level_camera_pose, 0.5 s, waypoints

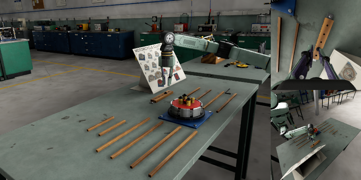R 164 375 1264, 0 100 0, -93 0 36, 18. Base. Camera 468, -1 31 95, 100 4 0
R541594566500600500407500536018 B500500500

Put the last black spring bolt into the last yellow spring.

R540595572500600500401500515018 B501500500
